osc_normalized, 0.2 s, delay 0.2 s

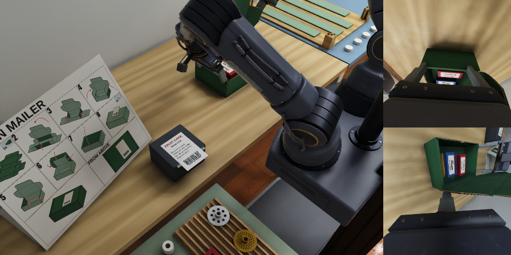R 540 -178 145, 2 67 -75, 0 75 67, 0. L 474 110 85, 0 -43 -90, 100 1 0, 102. Base. Camera -148 773 808, 49 -45 -74, -68 -73 0

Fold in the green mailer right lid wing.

[-0.050, 0.062, 0.000, 0.046, -0.101, -0.107, 1.00, 0.000, 0.000, 0.000, 0.000, 0.000, 0.000, -0.86, 0.000, 0.000, 0.000]
